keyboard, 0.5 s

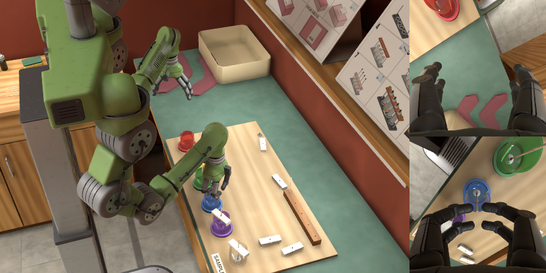R 20 1206 1121, 2 100 2, 47 -2 88, 13, tips 18 -14 130, 18 15 131, -18 14 130, -18 -14 130. L -151 1139 1611, 0 100 0, -97 0 22, 126, tips 18 74 147, 18 -74 146, -18 -74 147, -18 74 147. Base. Camera 1301, -1 65 76, 100 2 0

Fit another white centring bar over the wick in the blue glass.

R> d10 r29 s9 q2 z17 thumb 1 -9 1 index 0 8 0 middle 0 10 0 ring 0 -10 0
